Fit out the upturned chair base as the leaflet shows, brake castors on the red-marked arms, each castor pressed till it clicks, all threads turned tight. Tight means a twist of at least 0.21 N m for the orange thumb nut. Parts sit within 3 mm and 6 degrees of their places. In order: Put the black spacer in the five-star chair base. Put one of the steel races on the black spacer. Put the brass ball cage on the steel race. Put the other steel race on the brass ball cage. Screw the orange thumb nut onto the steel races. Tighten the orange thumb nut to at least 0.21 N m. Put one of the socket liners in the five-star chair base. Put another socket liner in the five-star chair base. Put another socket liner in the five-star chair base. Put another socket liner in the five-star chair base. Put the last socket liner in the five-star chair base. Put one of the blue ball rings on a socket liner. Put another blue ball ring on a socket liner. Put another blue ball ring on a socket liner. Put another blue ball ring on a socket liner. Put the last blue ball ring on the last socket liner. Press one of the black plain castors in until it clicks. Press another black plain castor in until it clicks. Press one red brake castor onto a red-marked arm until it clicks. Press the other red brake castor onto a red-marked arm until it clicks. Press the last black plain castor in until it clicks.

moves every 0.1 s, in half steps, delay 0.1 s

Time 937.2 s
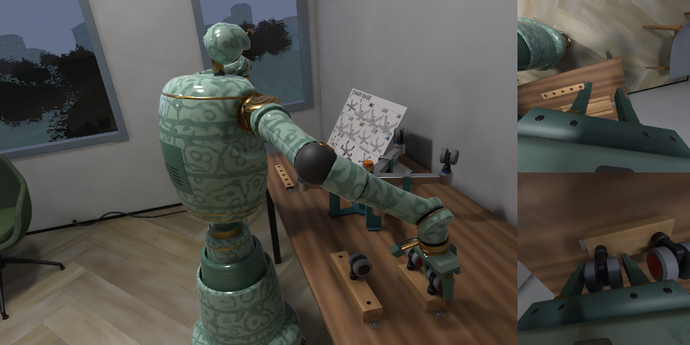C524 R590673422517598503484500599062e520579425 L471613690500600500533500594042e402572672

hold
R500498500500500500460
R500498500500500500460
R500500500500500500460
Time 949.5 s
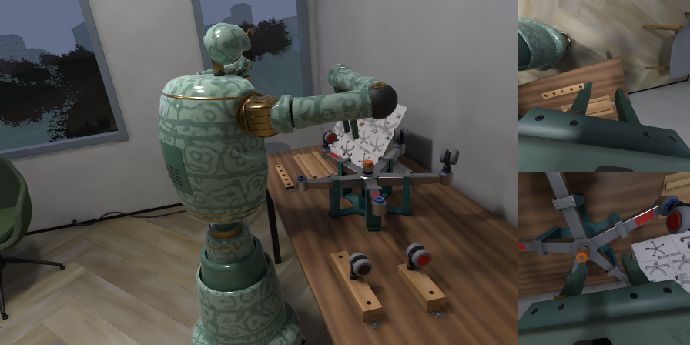C524 R571616557515599504482499598062e571567483 L471613690500600500533500594042e402572672

R523528388
R523528388497500505500
R521528387497500505500
R521526387
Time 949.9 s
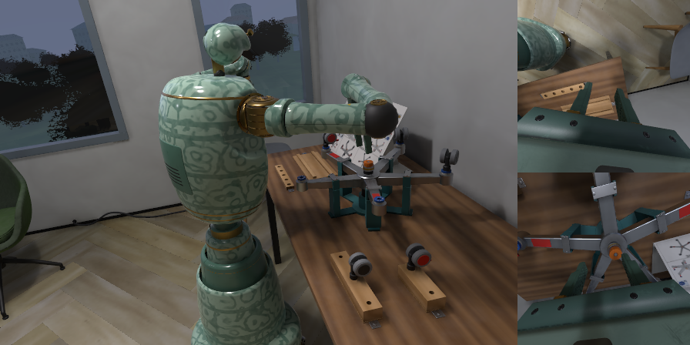C524 R576622533512599503482500598062e562571460 L471613690500600500533500594042e402572672

R520522386498502503500
R520518386497502505500
R519518388
R516518388500500504500
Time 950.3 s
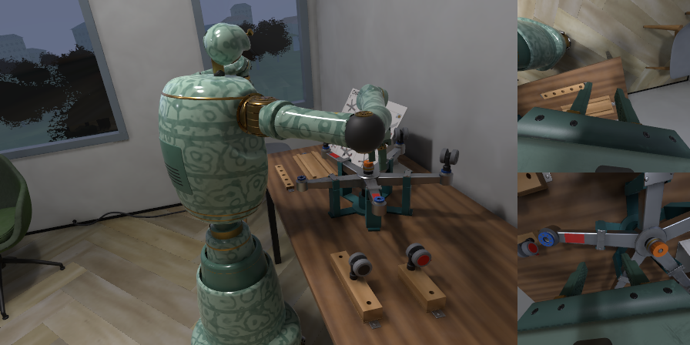C524 R580627509509600501483500599062e548571441 L471613690500600500533500594042e402572672

R514520387500500504500
R514522387498500503500
R514526387498502503500e442492468
R511530388498502503500e447500473
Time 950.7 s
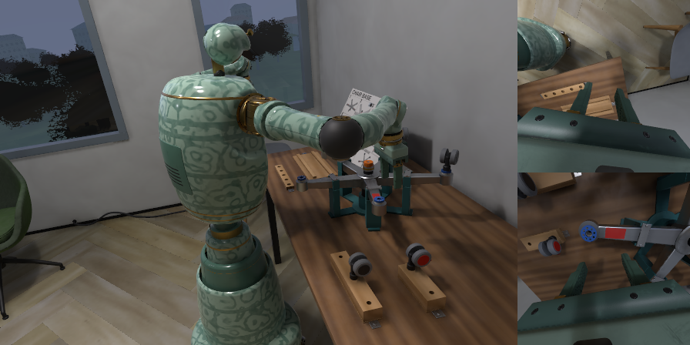C524 R583631486506600501483500599062e533568430 L471613690500600500533500594042e402572672

R509536391498500503500
R507540392498500503500
R505546395500502504500
R505552403e477508491
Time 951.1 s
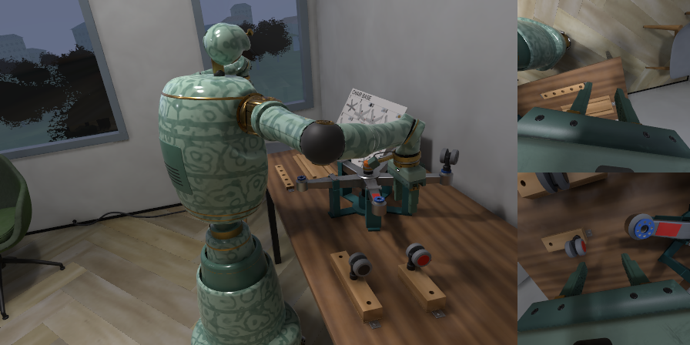C524 R584639462503600500483500599062e523568426 L471613690500600500533500594042e402572672

R504558423499500502500e490512497
R502558445e506512501
R502548473497500501500e510506503
R500536493e510504503
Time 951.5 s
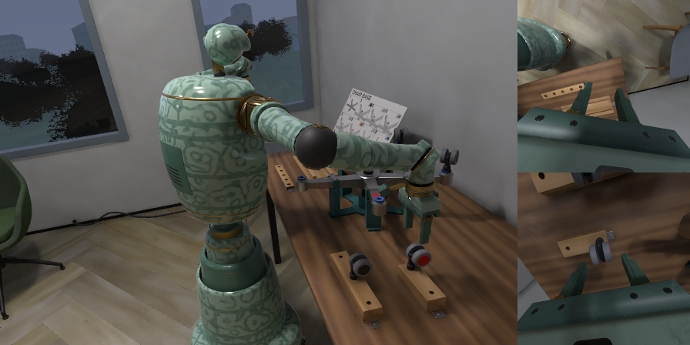C524 R585651445500600500484500599062e520570425 L471613690500600500533500594042e402572672

R498522499
R502506501
R500502500
hold
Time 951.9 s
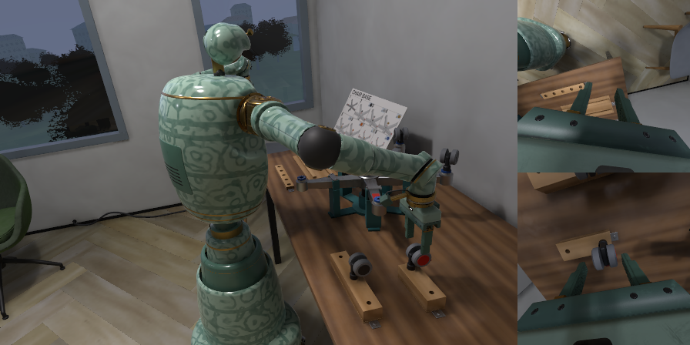C524 R585656444500600500484500599062e522570425 L471613690500600500533500594042e402572672

hold
hold
R500516500501500503500
R499538502500500504500
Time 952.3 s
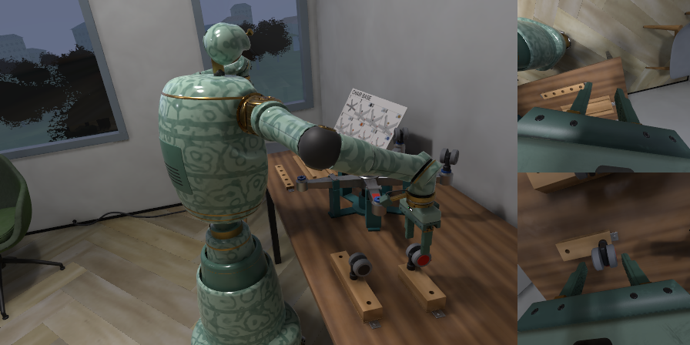C524 R585656445500600500484501599062e522570425 L471613690500600500533500594042e402572672

R499558502498500503500
R498568499
R498560499499500502500
R498540499
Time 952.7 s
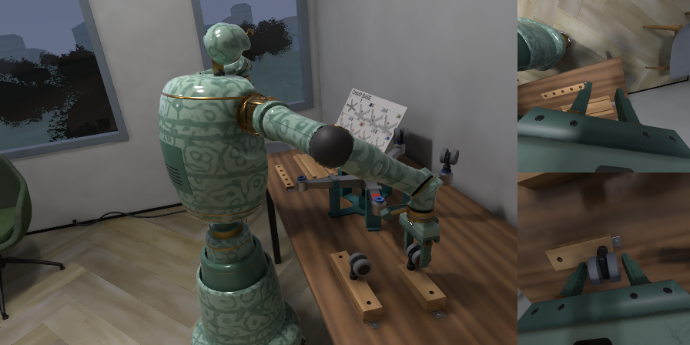C524 R585669445497600499484501599062e528572428 L471613690500600500533500594042e402572672

R500520500
R500508500
hold
hold
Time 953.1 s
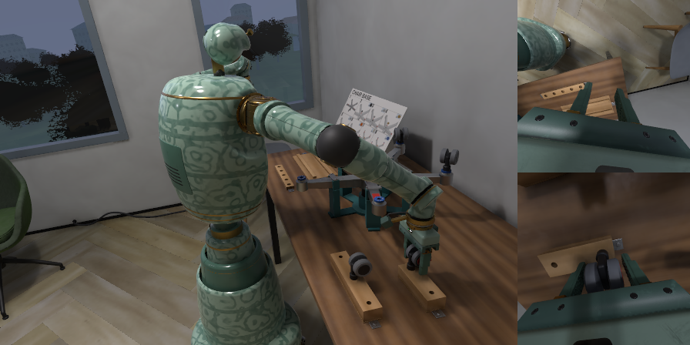C524 R585673445497600499484501599062e532573430 L471613690500600500533500594042e402572672

hold
R500498500500500500460
R500498500500500500460
R500500500500500500460
R500500500500500500490
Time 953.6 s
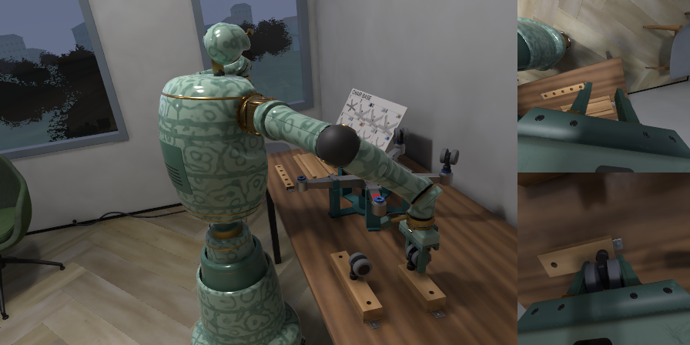C524 R585673445497600498484501599046e532573430 L471613690500600500533500594042e402572672

R500500500500500500490
R498500499500500500490
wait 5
R500488500
R500474500
R500460500
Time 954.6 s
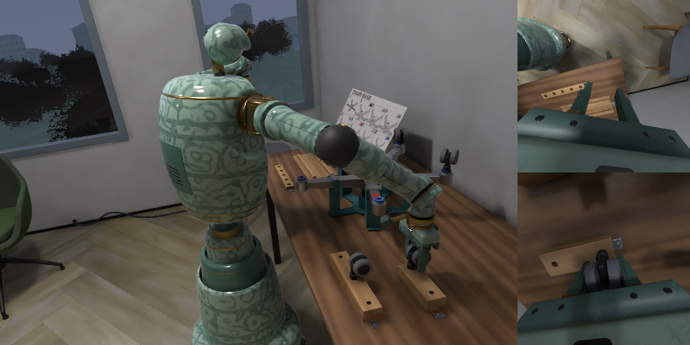C524 R585672445497600498484501599046e532572430 L471613690500600500533500594042e402572672

R498454499e472498485
R498460499
R500472500
R500486500
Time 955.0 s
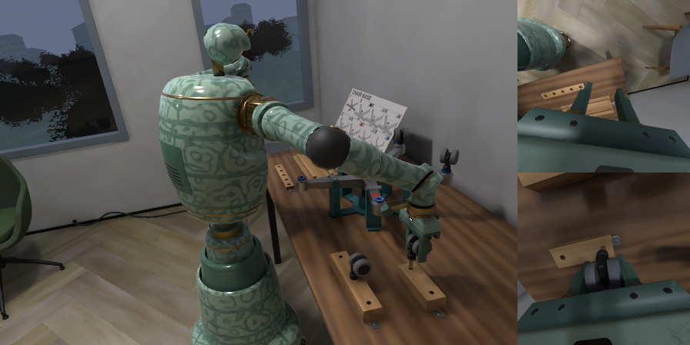C524 R585663445497600498484501599046e527572427 L471613690500600500533500594042e402572672

hold
R500498500
hold
R500496500
R500484500501498498500
R498468503
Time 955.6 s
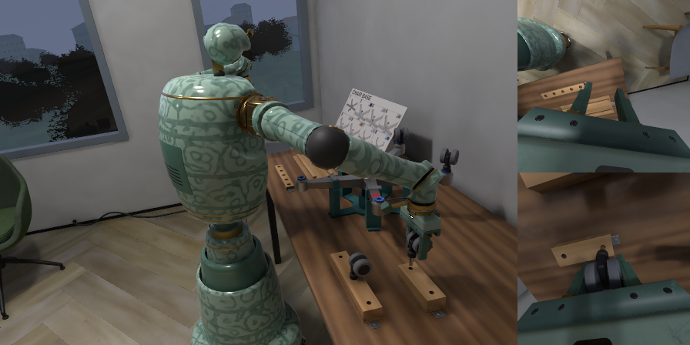C524 R585662445497600498484501599046e526571427 L471613690500600500533500594042e402572672

R497446510
R494430517
R492416528e477492491
R489410538500500500500
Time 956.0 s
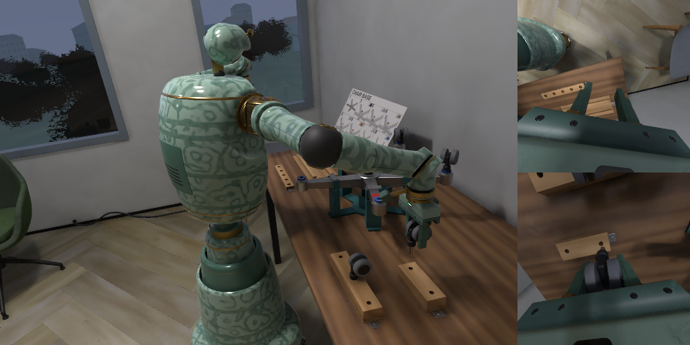C524 R584650447498600499483501599046e521569425 L471613690500600500533500594042e402572672

R488408544501498498500
R486410550
R485412556e502488501
R485418563502498501500e511492504
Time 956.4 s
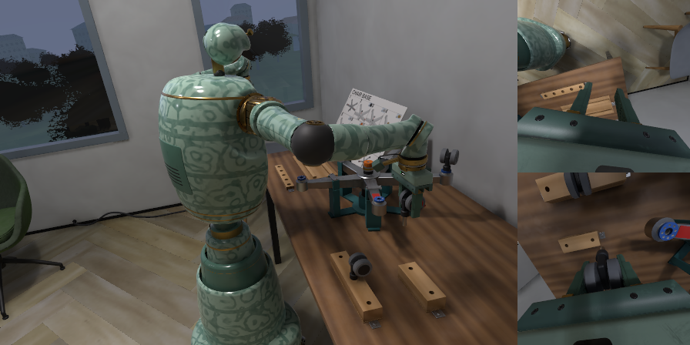C524 R582633455500600499483501598046e518567424 L471613690500600500533500594042e402572672

R484428570e521492508
R482444576
R479470581500500500500
R480498579
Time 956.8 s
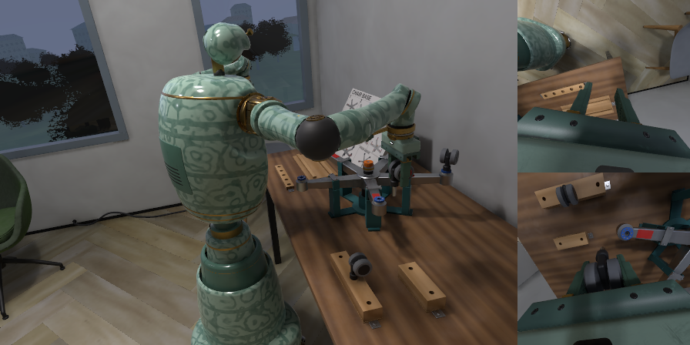C524 R579618470500600500482500598046e522565426 L471613690500600500533500594042e402572672

R485520561503500499500
R491534539
R495536516
R500530504
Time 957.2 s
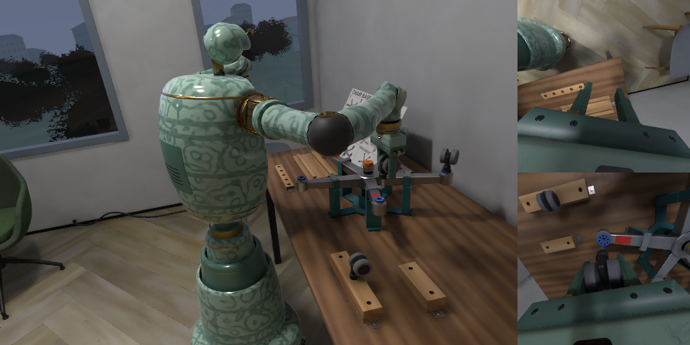C524 R576621483500600500482500598046e528565428 L471613690500600500533500594042e402572672

R500516500
R500506500
R498500499
R498500499
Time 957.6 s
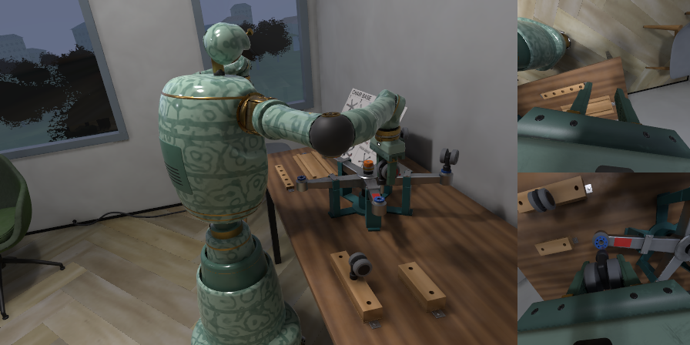C524 R576625483500600500482500598046e529565429 L471613690500600500533500594042e402572672

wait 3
R498500499
R496504500
R492508498
R492508498499498502500
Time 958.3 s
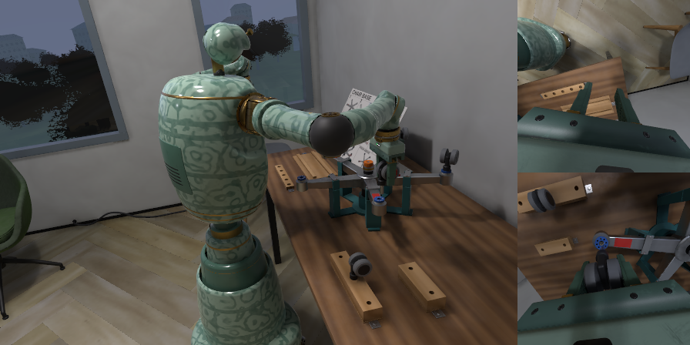C524 R576626483500600500482500598046e529565428 L471613690500600500533500594042e402572672

R493508496
R495508497
R495510497e497510498
R496510500e498508499
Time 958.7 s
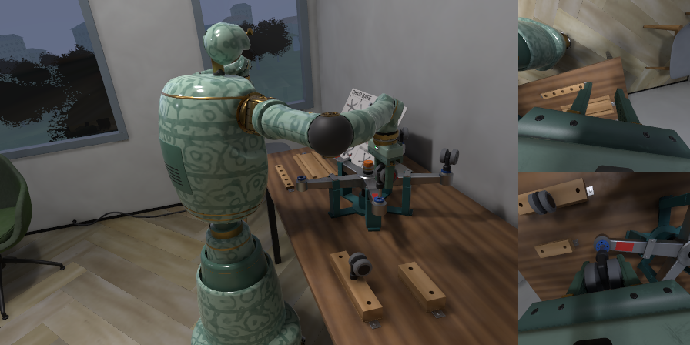C524 R575628483500600500481500598046e528565428 L471613690500600500533500594042e402572672

R500510500
R500510500
R500510500
R498510499
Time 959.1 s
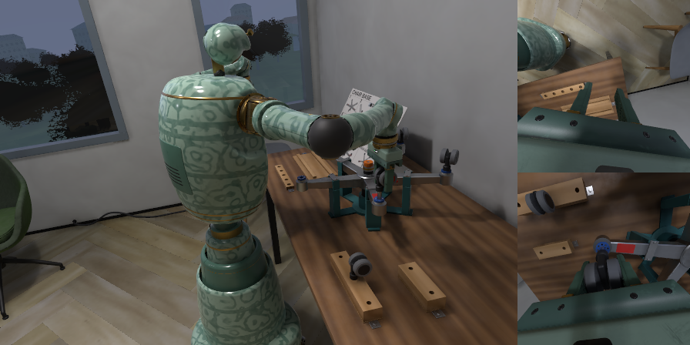C524 R574630482500600500481500598046e528566428 L471613690500600500533500594042e402572672

R500510500
R500510500
R500510500
R498510499
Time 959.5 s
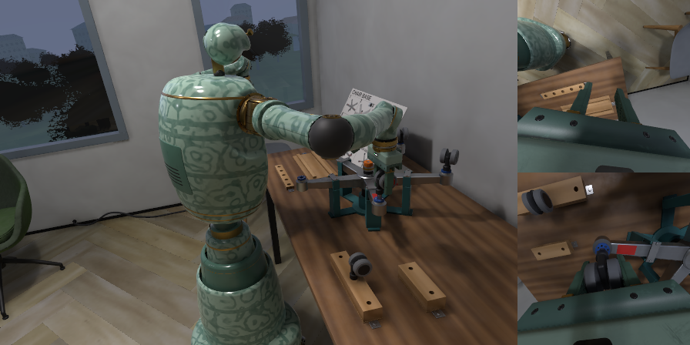C524 R574633483500600500481500598046e528566428 L471613690500600500533500594042e402572672

R498510499
R500512500
R500512500
R498510499
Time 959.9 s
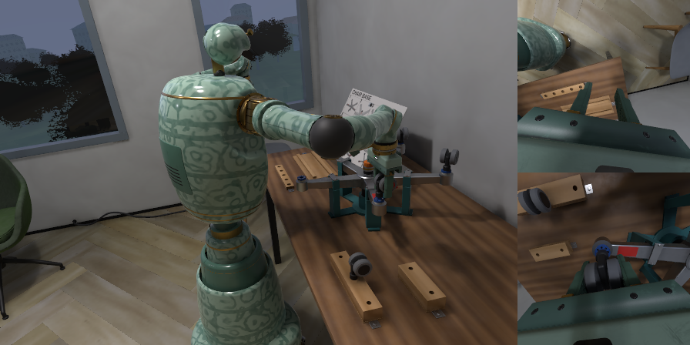C524 R574635483500600500481500598046e529566428 L471613690500600500533500594042e402572672

R498510499
R500510500
R500512500
R500516500
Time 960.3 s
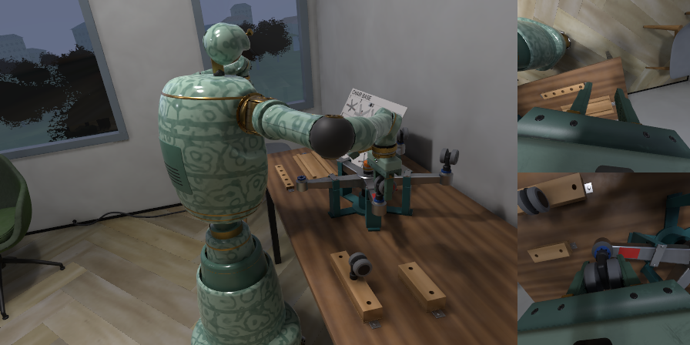C524 R574637482500600499481501598046e529567429 L470613690500600500533500594042e402572672

R500522500
R500526500500500500500
R501500498
hold
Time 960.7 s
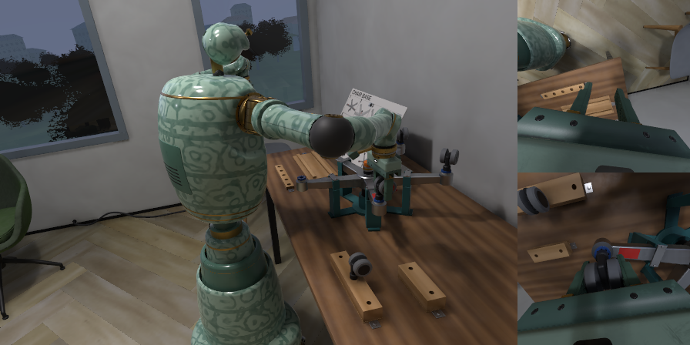C524 R574637482500600499481501598047e529566429 L470613690501600500533500594042e402572672

hold
hold
hold
hold
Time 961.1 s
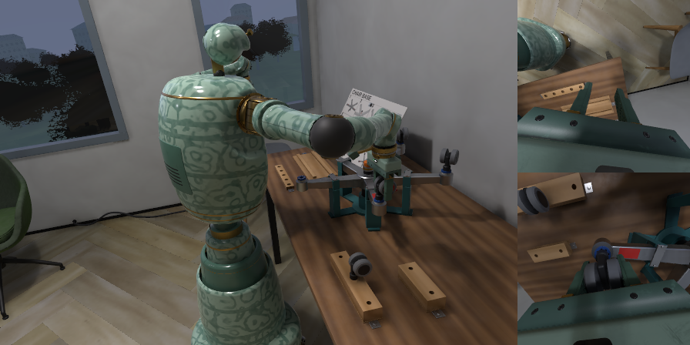C524 R574637482500600500481500598046e529566429 L471613690500600500533500594042e402572672

R500496500
R500492500
hold
hold
R500494500500502500510
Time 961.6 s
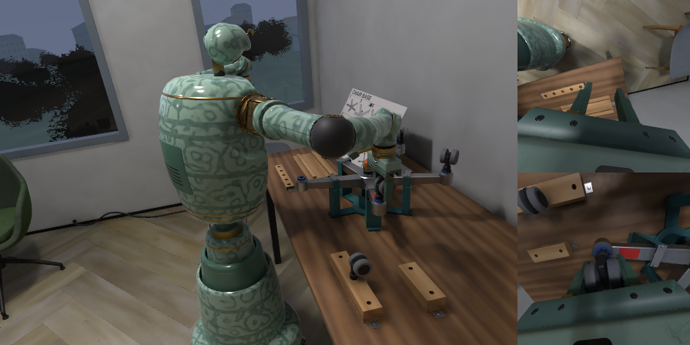C524 R574637482500600500481500598046e529566429 L471613690500600500533500594042e402572672

R500498500500502500516
R500500500499500502500
R500500500
R498484499
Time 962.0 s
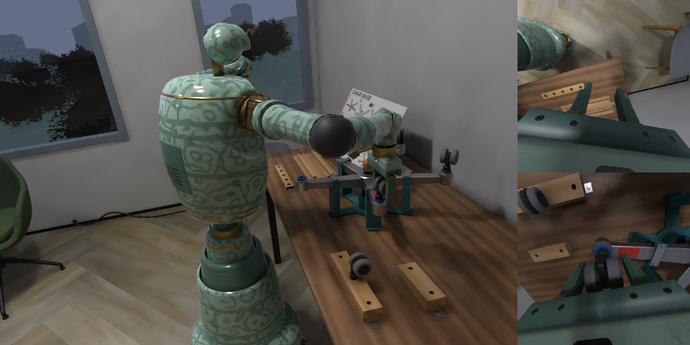C524 R575637483500600499481501598062e529566429 L471613690500600500533500594042e402572672

R498464499
R498442499
R498428499
R494430494501500503500
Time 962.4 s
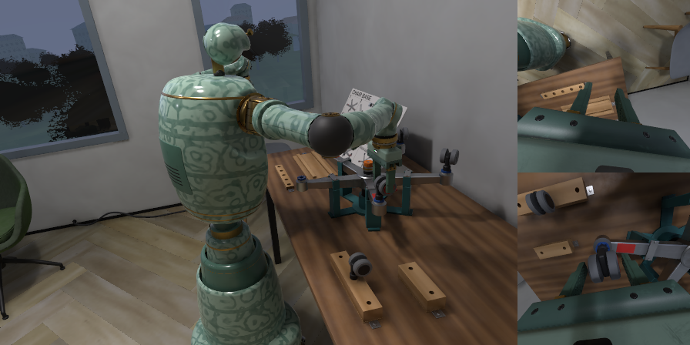C524 R574628482500600499481501598062e528565428 L471613690500600500533500594042e402572672

R489440484499500506500e489494496
R471454459498500511500e466490487
R452468436497502512500e439484477
R439496419498502515500e424484475
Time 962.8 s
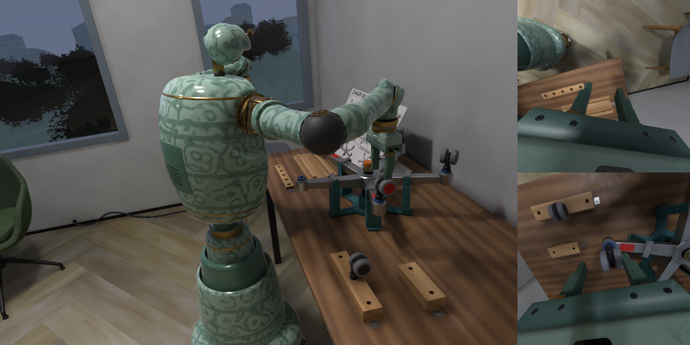C524 R570617477495600499482500598062e524563427 L471614690500600500533500594042e402572672

R435524414497502517500e420490478
R437550418496502519500e429498483
R440564425496502519500e440506487
R444572429497500517500e451512492
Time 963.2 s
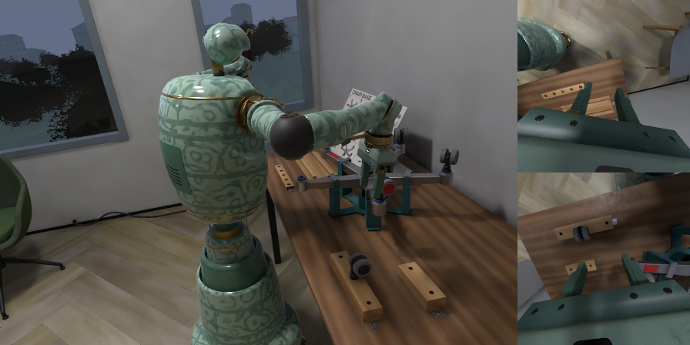C524 R557623460484599497483500599062e508561422 L471613690500600500533500594042e402572672

R446576430497500517500e462516493
R450582435497502517500e474520496
R457584444495502516500e488524497
R468582460497502512500e498528499
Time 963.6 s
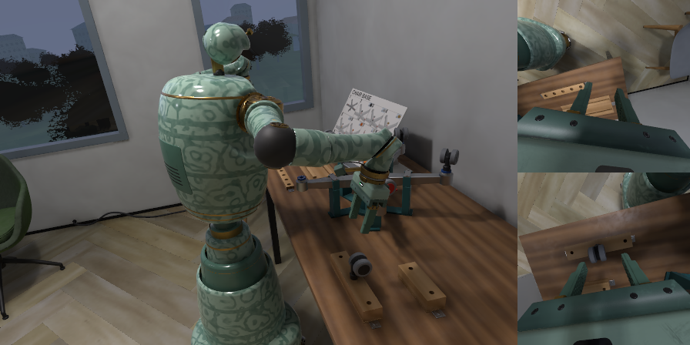C524 R545642445470595496484500599062e499566421 L471613690500600500533500594042e402572672

R479574473498500508500e509528501
R489558487498500503500e513520501
R496540495e509516501
R500520500500500500500e504512500
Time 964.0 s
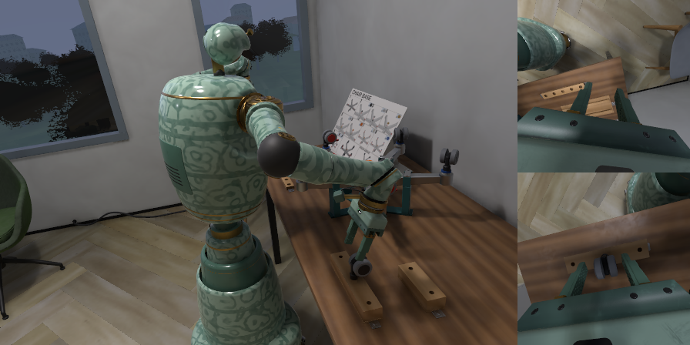C524 R542654441466594495484500599062e500570421 L471613690500600500533500594042e402572672

R500508500e500508500
hold
hold
hold
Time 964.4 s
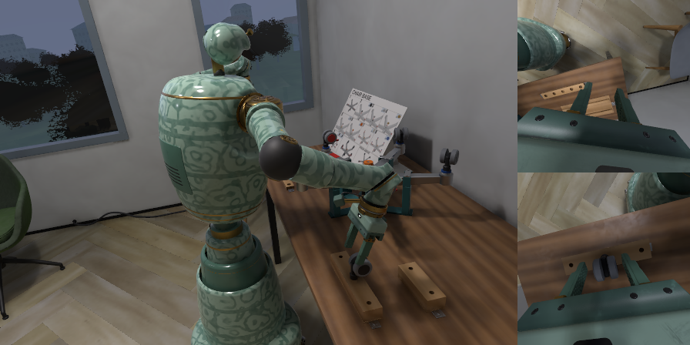C524 R542656441466594495484500599062e501572421 L471613690500600500533500594042e402572672

R501516498499500502500
R502536497498500503500
R502556497
R501564498e525528506
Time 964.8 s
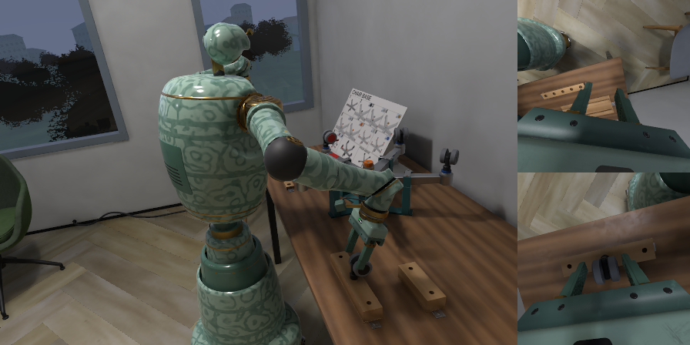C524 R542661441464593494484500599062e503573421 L471613690500600500533500594042e402572672

R498556499e520524505
R500540500e514518504
R500520500
R500508500
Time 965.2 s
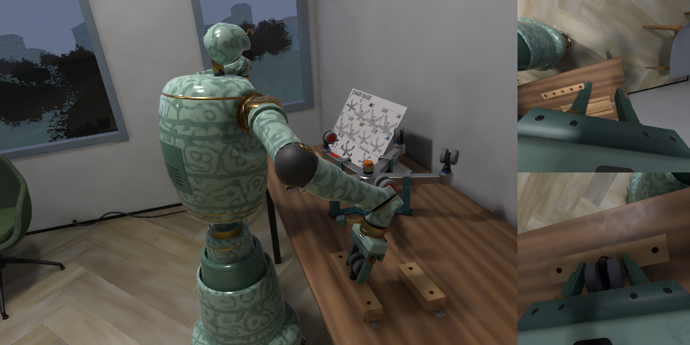C524 R542672441464593494484500599062e508577422 L471613690500600500533500594042e402572672

hold
hold
R500498500500500500460
R498500499500500500460
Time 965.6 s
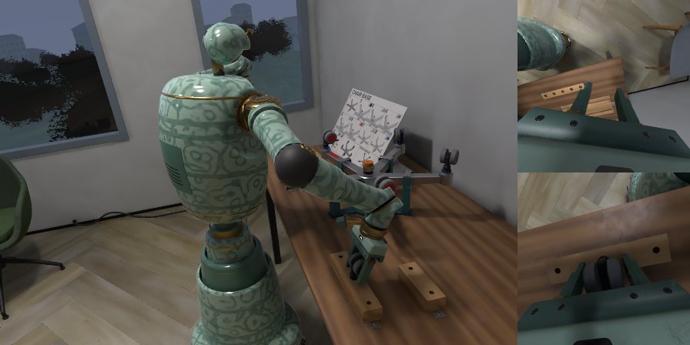C524 R542673441464593494484500599062e508578422 L471613690500600500533500594042e402572672

R498500499500500500460
R498500499500500500490
R498500499500500500490
R500500500500500500490
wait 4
R498488499
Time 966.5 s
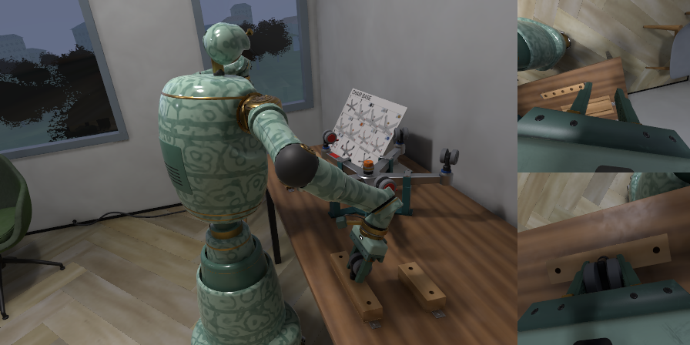C524 R542672441464593494484500599046e508578422 L471613690500600500533500594042e402572672

R498474499
R498460499
R498456499e483488497
R500462500e489490498
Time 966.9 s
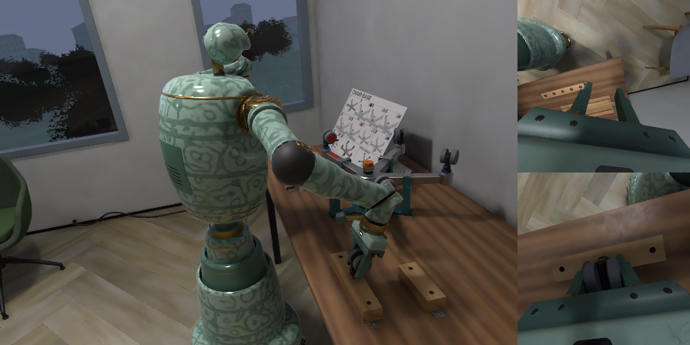C524 R542668441465593494484500599046e506575421 L471613690500600500533500594042e402572672

R500472500499500502500e494490499
R500486500e498494499
R500494500
hold
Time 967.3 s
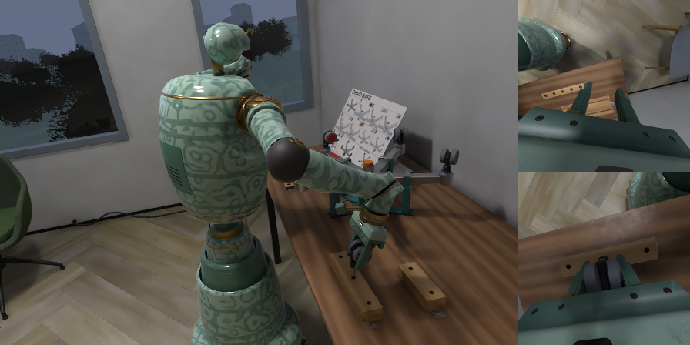C524 R542662441464593494484501599046e504573421 L471613690500600500533500594042e402572672

hold
R501482503500498500500
R502462508500494500500
R506442525500490500500e494482499
